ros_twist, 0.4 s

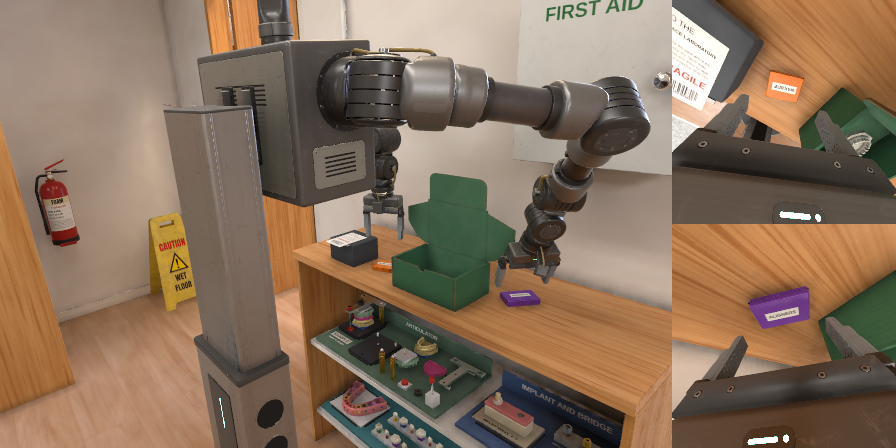R 547 -256 62, 26 35 -90, -80 60 0, 110. L 461 149 116, 0 0 -100, 39 -92 0, 94. Base. Camera -455 -799 582, 58 75 -31, 78 -63 -7

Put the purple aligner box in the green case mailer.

right_twist: {linear: {x: 0.003, y: -0.002, z: -0.086}, angular: {x: 0.00, y: 0.00, z: 0.01}}
right_gripper: {position: 0.110}
left_twist: {linear: {x: 0.000, y: 0.000, z: 0.000}, angular: {x: 0.00, y: 0.00, z: 0.00}}
left_gripper: {position: 0.094}
cmd_vel: {linear: {x: 0.000, y: 0.000}, angular: {z: 0.000}}
